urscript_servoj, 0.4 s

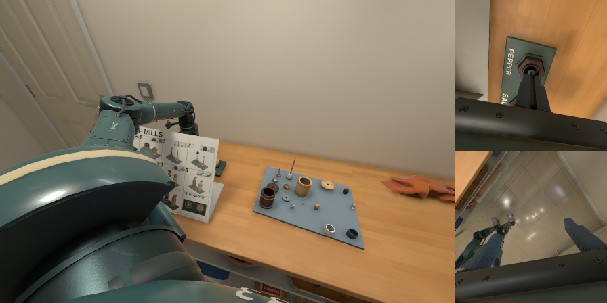R joints 134 4 110 77 41 83 110, 390 -546 1254, 0 0 -100, 0 -100 0, 110. L joints 88 74 -112 51 -74 71 95, 404 660 963, 0 0 -100, 86 51 0, 5. Torso joints 500. Base. Head 47 37. Camera 89 63 1442, 55 58 -60, 73 -68 0
servoj([2.3455, 0.0681, 1.9145, 1.3525, 0.7237, 1.4427, 1.9206]) # right
rq_move(0) # right
servoj([1.5323, 1.2870, -1.9556, 0.8855, -1.2971, 1.2415, 1.6562]) # left
rq_move(244) # left
set_torso([0.500])
set_base([0.000, 0.000, 0.0000])
set_head([0.8186, 0.6450])

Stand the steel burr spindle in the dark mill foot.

servoj([2.3453, 0.0654, 1.9147, 1.3536, 0.7239, 1.4429, 1.9219]) # right
servoj([1.5149, 1.2885, -1.9535, 0.8869, -1.2854, 1.2165, 1.6520]) # left
rq_move(255) # left
set_base([0.000, 0.000, 0.0001])
set_head([0.8173, 0.6446])
